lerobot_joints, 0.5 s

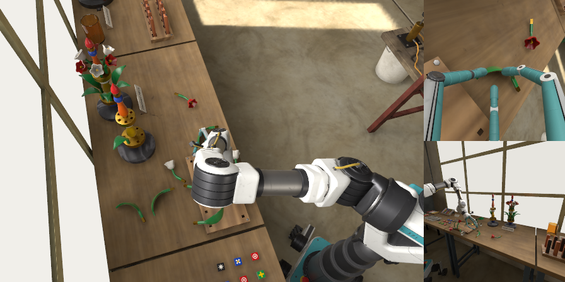R joints 118 37 112 122 -13 -24 -34, -2 -740 58, -37 -60 -71, -93 24 28, 30, tips 0 -21 199, 19 11 199, -19 10 199. Torso joints 402. Base. Camera 535 -295 1289, -40 -29 -87, -60 80 1
{"j1.pos": 118.5, "j2.pos": 37.3, "j3.pos": 112.2, "j4.pos": 122.2, "j5.pos": -13.1, "j6.pos": -23.8, "j7.pos": -33.9, "grip.pos": 17, "thumb_x.pos": 0.0, "thumb_y.pos": -21.3, "thumb_z.pos": 199.1, "index_x.pos": 18.9, "index_y.pos": 10.6, "index_z.pos": 199.5, "middle_x.pos": -18.8, "middle_y.pos": 10.5, "middle_z.pos": 199.3, "t1.pos": 401.8, "forward.pos": 0.0, "left.pos": 0.0, "turn_left.pos": 0.0}

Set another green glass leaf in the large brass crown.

{"j1.pos": 116.0, "j2.pos": 41.7, "j3.pos": 114.0, "j4.pos": 117.6, "j5.pos": -12.8, "j6.pos": -24.0, "j7.pos": -34.2, "grip.pos": 17, "thumb_x.pos": 0.0, "thumb_y.pos": -21.4, "thumb_z.pos": 199.0, "index_x.pos": 19.0, "index_y.pos": 10.7, "index_z.pos": 199.4, "middle_x.pos": -19.0, "middle_y.pos": 10.4, "middle_z.pos": 199.3, "t1.pos": 401.8, "forward.pos": -0.1, "left.pos": 0.0, "turn_left.pos": 0.0}
